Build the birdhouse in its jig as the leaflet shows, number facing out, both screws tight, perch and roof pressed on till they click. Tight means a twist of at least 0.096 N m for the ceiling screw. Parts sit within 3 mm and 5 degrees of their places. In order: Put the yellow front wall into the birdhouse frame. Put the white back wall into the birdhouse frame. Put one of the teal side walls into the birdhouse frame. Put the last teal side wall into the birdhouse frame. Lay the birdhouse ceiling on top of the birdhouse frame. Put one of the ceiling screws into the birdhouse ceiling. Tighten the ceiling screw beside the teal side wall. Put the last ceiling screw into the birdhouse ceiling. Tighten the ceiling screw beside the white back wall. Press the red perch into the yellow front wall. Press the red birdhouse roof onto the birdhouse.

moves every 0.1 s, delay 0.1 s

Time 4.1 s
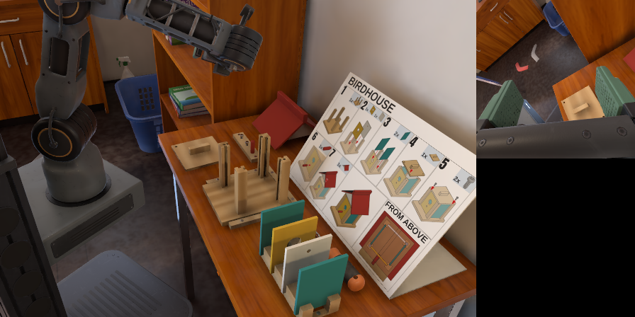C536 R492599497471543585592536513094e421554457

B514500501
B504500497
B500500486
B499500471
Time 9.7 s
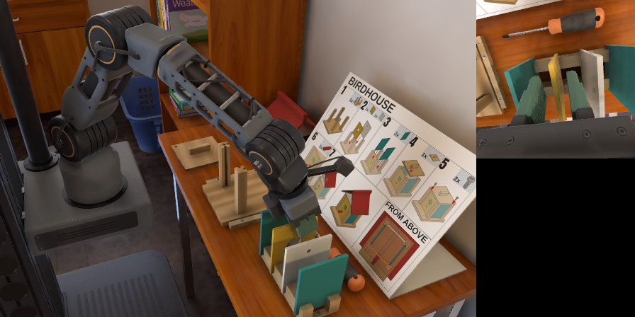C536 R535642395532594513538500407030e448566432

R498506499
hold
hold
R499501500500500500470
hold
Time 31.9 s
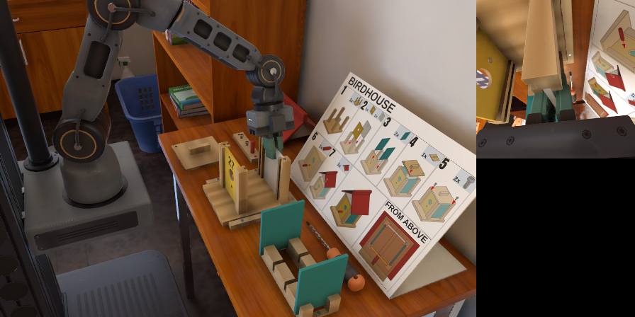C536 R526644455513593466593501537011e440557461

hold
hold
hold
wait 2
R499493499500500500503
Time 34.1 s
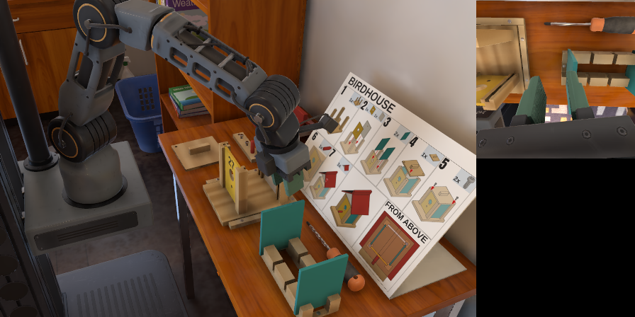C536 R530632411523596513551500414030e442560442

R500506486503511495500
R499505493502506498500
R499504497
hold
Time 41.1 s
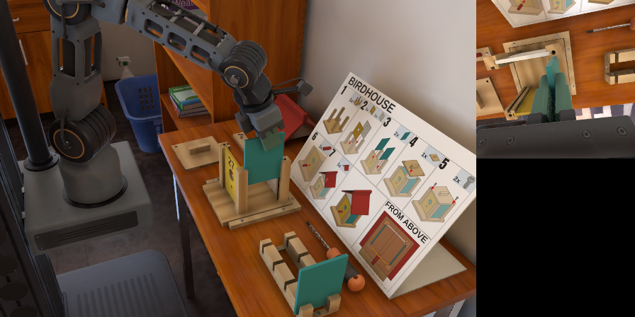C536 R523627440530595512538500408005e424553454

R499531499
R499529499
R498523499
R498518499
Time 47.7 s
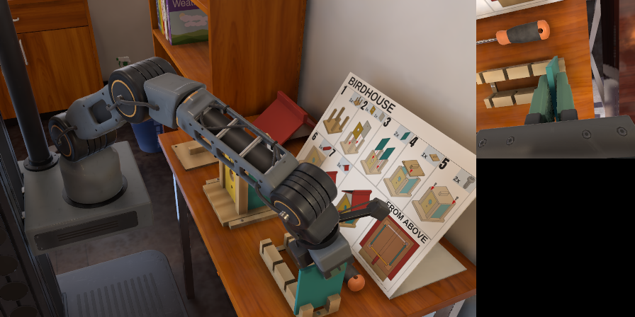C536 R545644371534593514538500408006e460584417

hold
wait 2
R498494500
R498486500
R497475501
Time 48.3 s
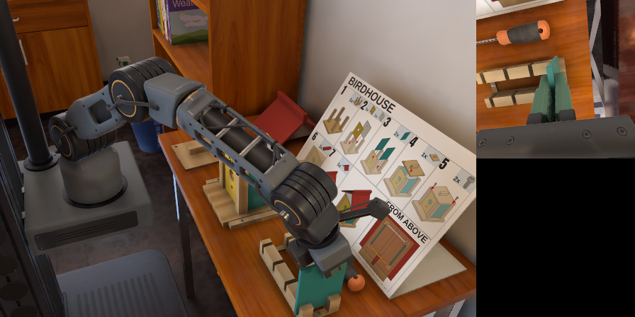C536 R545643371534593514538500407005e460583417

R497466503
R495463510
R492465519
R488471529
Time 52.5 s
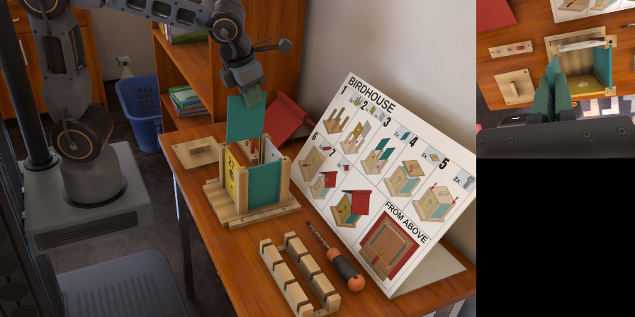C536 R514614464529595512538500408005e410552458

R500502499500500499500
R499502499501500498500
R497503498501500497500
R496504497501500496500
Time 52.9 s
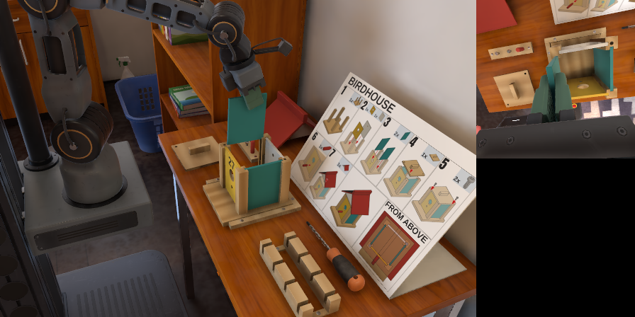C536 R514615464531594513538500408005e410552458

R496504497501499497500
R497504498
R498504498
hold
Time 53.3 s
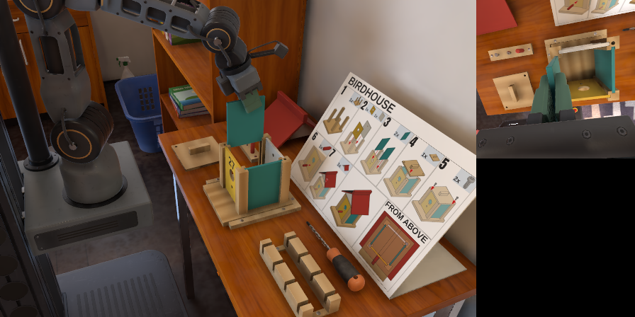C536 R513617464533593514539500408005e408552458

R498501498500500500500
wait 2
R498504498
R498509498
R498515499
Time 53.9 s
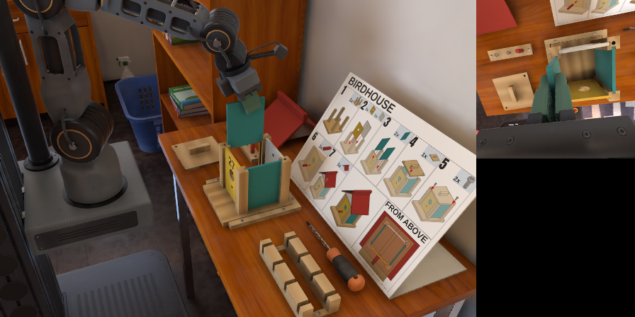C536 R513617464534593515538501408005e408552458

R499519499
R499523499
R498525498
R498529498
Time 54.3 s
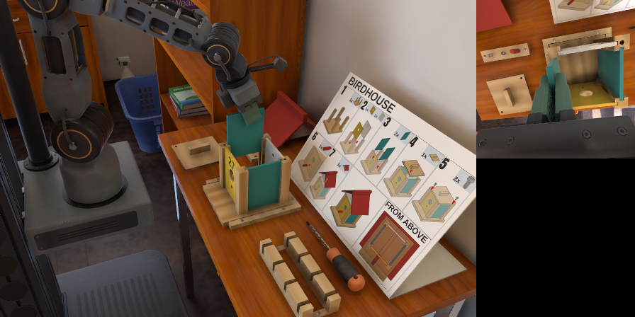C536 R513625464533593514538500408005e411552458

R499531498
R499529499
R498524498
R498517498
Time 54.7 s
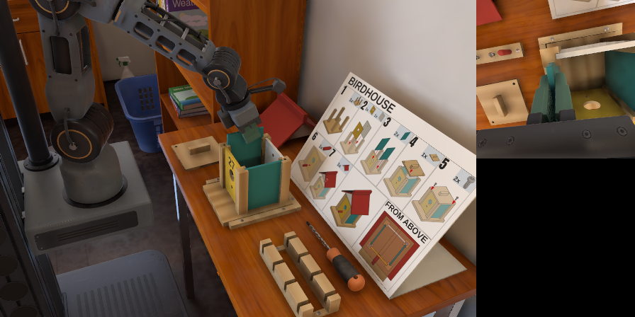C536 R513639464533593514538500408005e417552457

R499511498
R499506498
R499503498
hold
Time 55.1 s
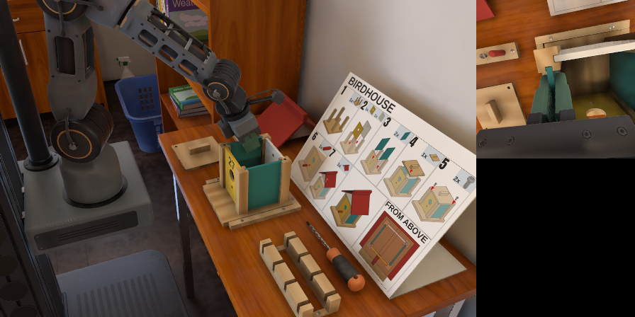C536 R513644464533593514538500408005e419552457

hold
hold
R499501498500500500521
hold
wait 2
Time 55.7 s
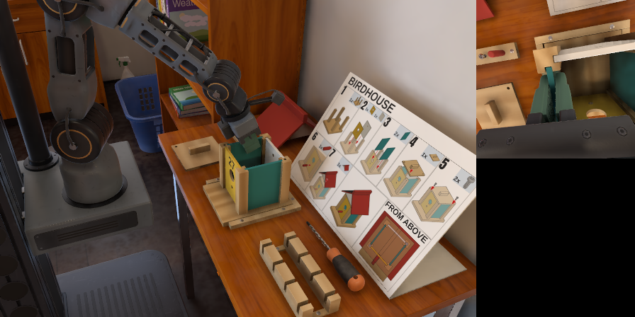C536 R513644464533593514538500408010e419552457

R498500499
hold
hold
hold
R499493499500500500518
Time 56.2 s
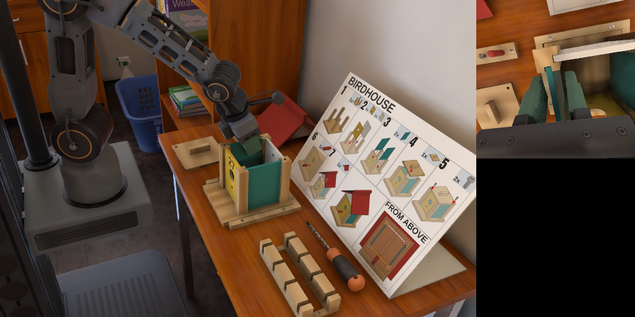C536 R513644464533593514538500408026e419552457

R498485499500499500500
R496479500500494500500
R495477502499488501500
R493484505497479503500
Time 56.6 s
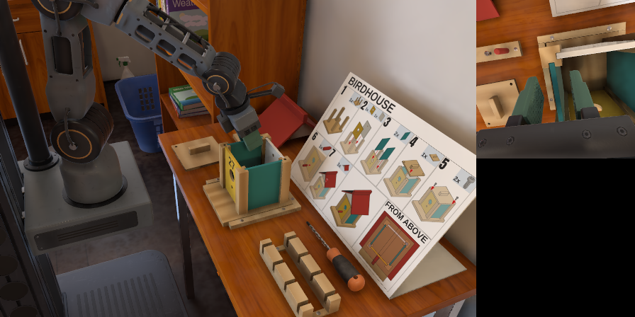C536 R513638464533593515542500409041e416552457

R490493508496470504500
R488501510496463505500
R487505510495460505500
R487507510493459504500
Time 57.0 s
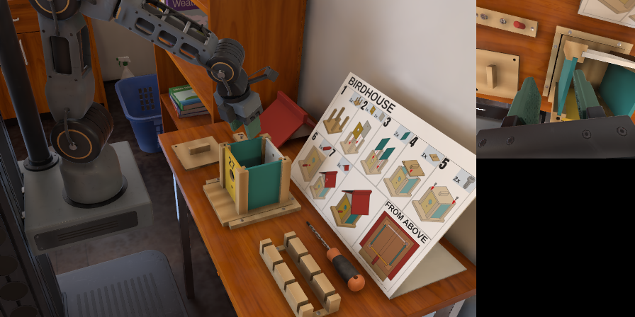C536 R509634468519596521576499435044e416552457

R487507509493459503500
R487507509493459501500
R488506508493459500500
R488506509493459499500
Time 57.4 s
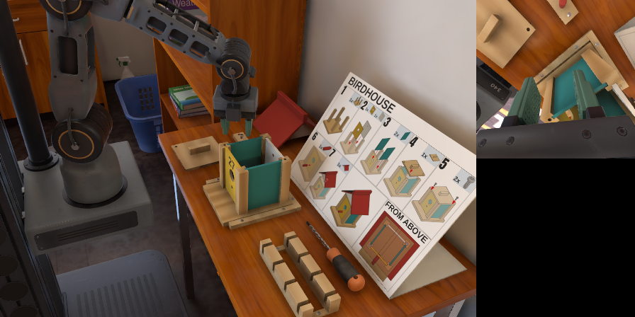C536 R504637472503598517600499493044e420552458

R488506509493459498500
R488506508494459497500
R489506508494459496500
R490506509495459495500
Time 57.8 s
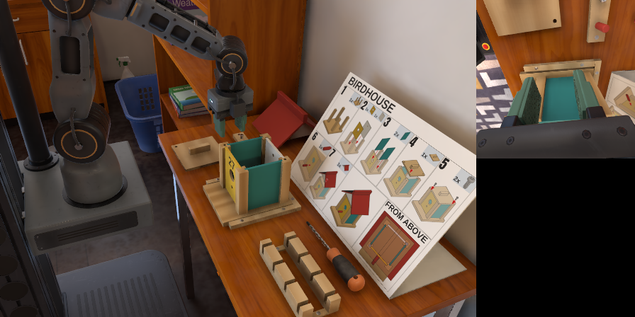C536 R499640476498600506584499554044e419552459

R490506510495459495500
R491506510496459494500
R490506510498459493500
R488508512499461493500
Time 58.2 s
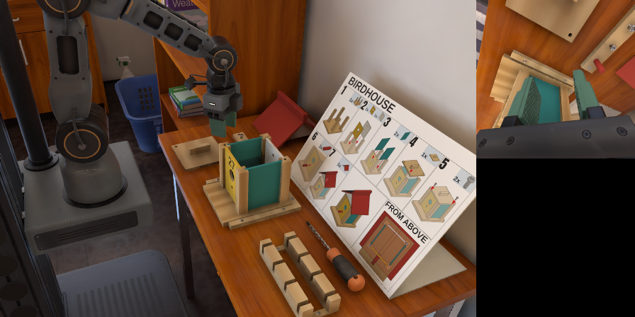C536 R495643482506600499529499596044e414552458

R486510515499464493500
R483514519500469494500
R481518521501474496500
R481521521501480497500
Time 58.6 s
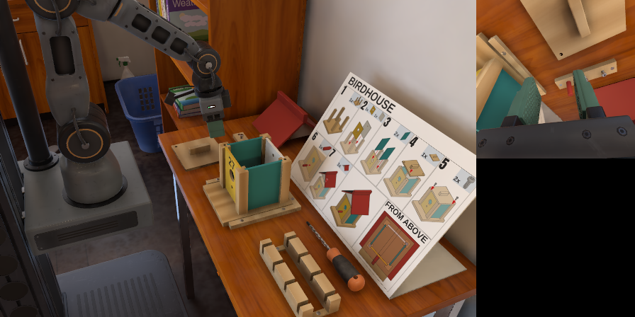C536 R490647488514599503482500598044e411552457

R482522519501486498500
R486519513501492498500
R491515508501496499500
R495510504500498500500
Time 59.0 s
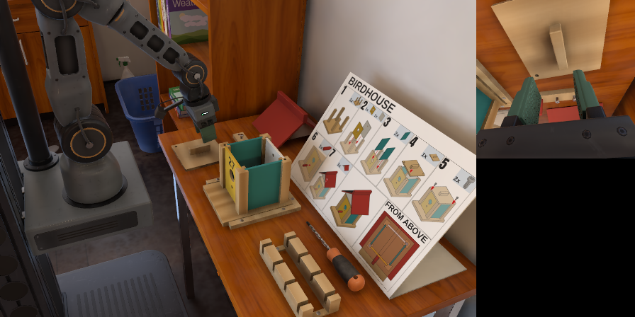C536 R483656496517598507459500591044e413552458

R498506501
R498503499
hold
hold
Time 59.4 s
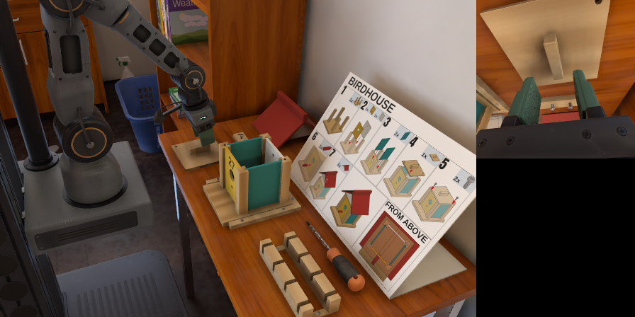C536 R482659497516598508458500591044e415552460

hold
hold
R499500500
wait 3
R497508501501500499500
R496517502
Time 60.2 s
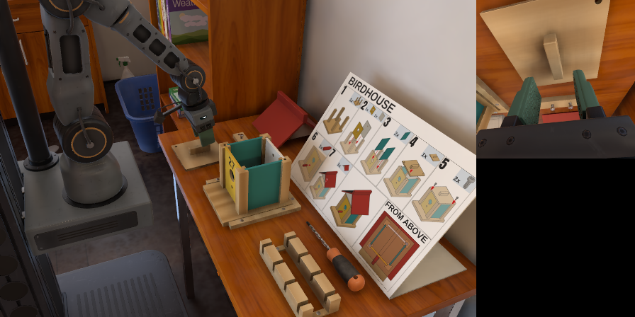C536 R482659497516598508458500591044e415552460

R496520501
R498517500
R498509499
R498503499
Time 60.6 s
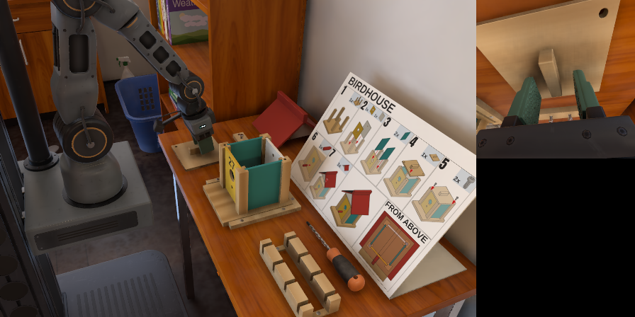C536 R481667498517598509458500591044e420553463

hold
R499500500500500500460
R499500500500500500460
R499500499500500499460
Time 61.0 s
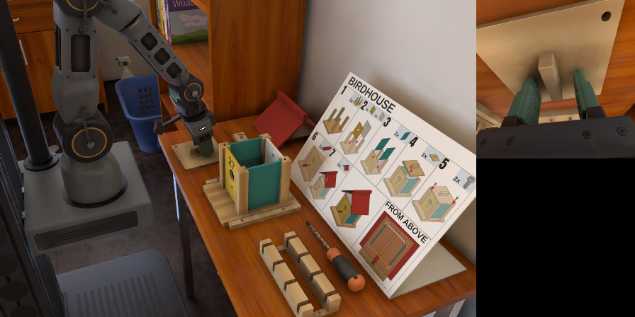C536 R481667498517598509458500591044e421553463

hold
R498500499500500500460
R498500500500500500467
R499500500
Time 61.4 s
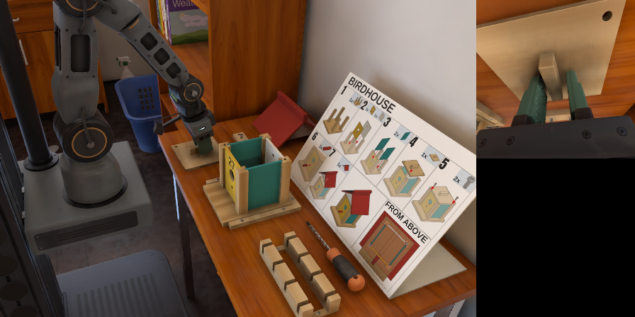C536 R481667498518598509458500591024e421553463

hold
hold
hold
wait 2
R499494499
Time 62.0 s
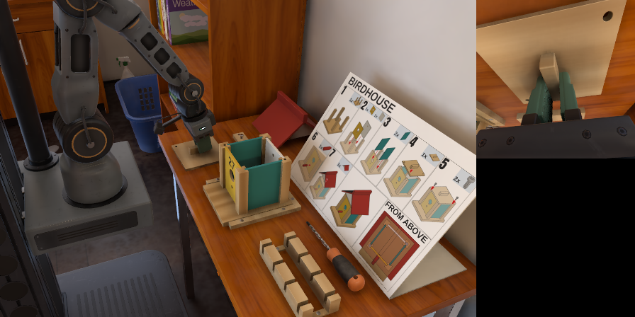C536 R481667498518598509458500591013e421553463

R500486498
R504474497
R509464495500499500500
R512458492
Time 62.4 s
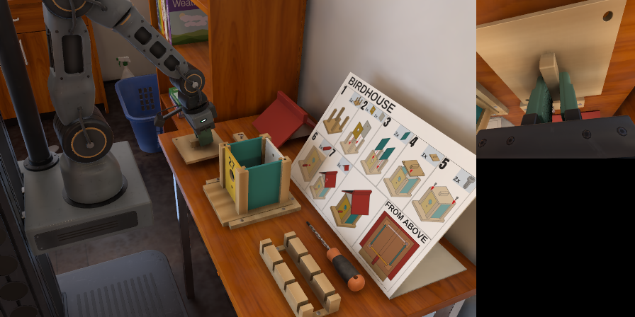C536 R484657497518598509457500590013e413552459

R515455489500499500500
R516455486499499500500
R517457483499499500500
R518464478
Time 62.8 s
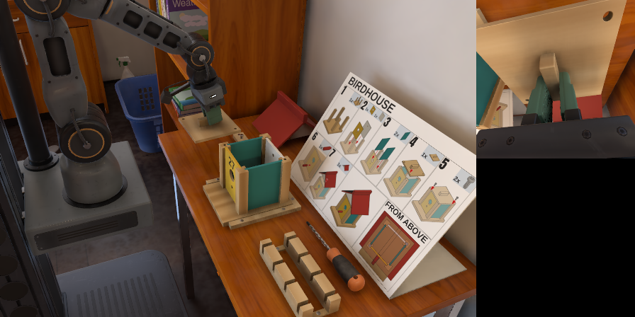C536 R491637491517598509456500590013e405552455

R520472474
R522481469500501500500
R524488464
R526495460500502500500
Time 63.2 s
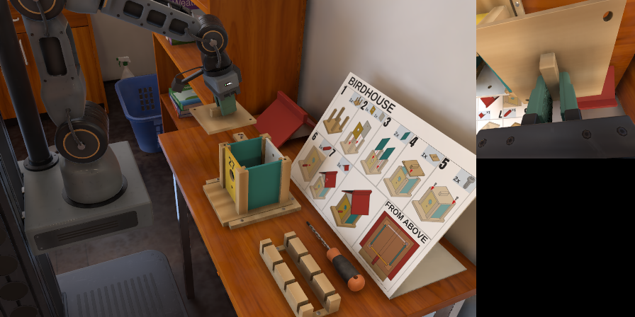C536 R500628480517598509456499590013e406552456

R526500458499503499500
R525503457499503499500
R522504459500503500500
R518507465500502500500
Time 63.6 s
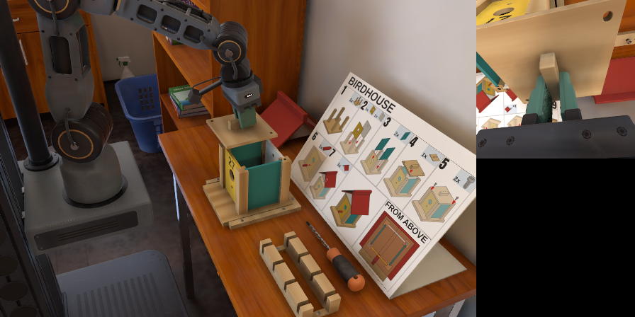C536 R511627463518598509459499591013e415552458

R513509473500502500500
R508509481
R504509489
R501507495499501499500
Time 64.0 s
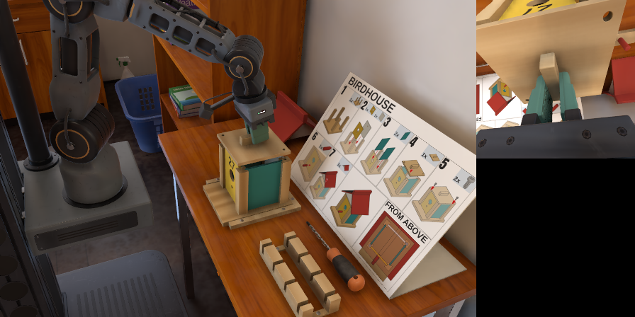C536 R517631452517598509461499592013e423553456

R499505498
R498502499500500500500
R498501499
hold
hold
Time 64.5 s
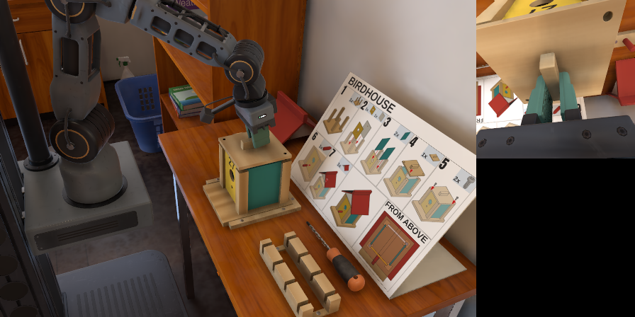C536 R517632452518598508462500592013e424553456

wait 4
R499502498
R499503498
R499504498
R499503499
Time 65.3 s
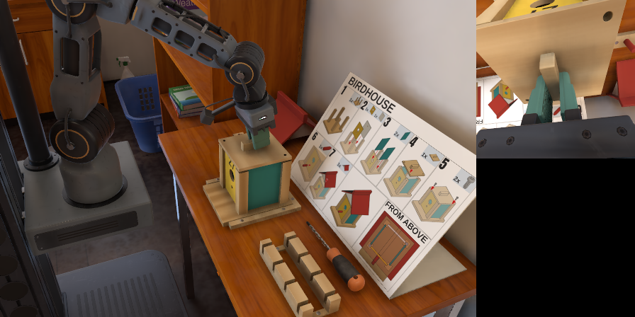C536 R517633452518598508462500592013e424553456

R499503499
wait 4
R498501499500500500521
hold
hold
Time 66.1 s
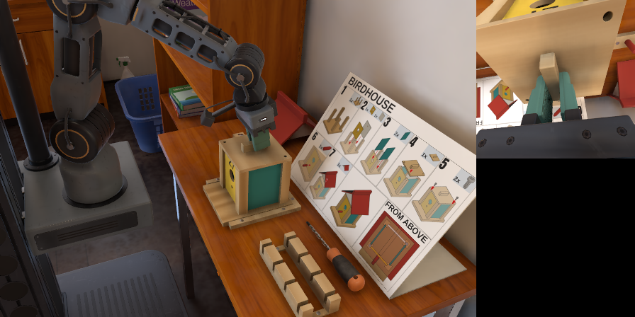C536 R517634452518598508462500592013e425553456

hold
R499501499
hold
hold
